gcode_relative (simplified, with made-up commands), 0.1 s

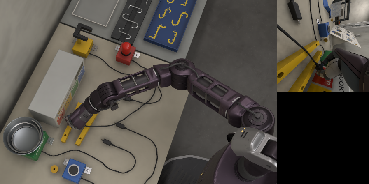R 602 98 47, 63 15 -76, -23 97 0, 5, tips 13 26 104, 13 49 105, 6 38 53, -9 36 47, -18 35 43. Base. Camera 256 343 1373, 15 -34 -93, -83 -56 7

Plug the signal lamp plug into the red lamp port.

G91 G1 X0.0 Y0.0 Z0.0 A-0.6 B1.7 C-0.4 S0.0
